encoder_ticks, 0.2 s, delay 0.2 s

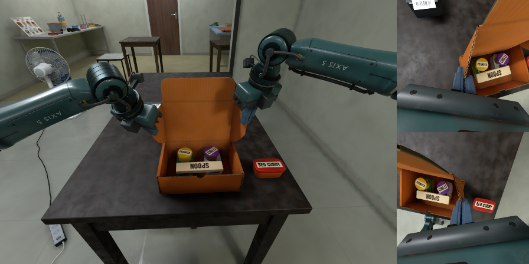R joints 105 38 -93 88 -84 84 26, 549 -168 199, 22 10 -97, 41 -91 0, 2. L joints 83 38 -73 102 -111 80 37, 550 107 169, 46 -21 -86, -43 -91 0, 2. Torso joints 245. Base. Head -3 36. Camera 117 -5 469, 81 -4 -58, -6 -100 0
3242,2483,984,3050,1088,2999,2347,2,2998,2475,1221,3208,787,2960,2474,2,245,0,0,2048,2012,2454

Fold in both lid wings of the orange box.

3257,2441,967,3065,1060,3017,2603,0,3015,2401,1197,3218,699,3057,2742,0,245,0,0,2048,2012,2454
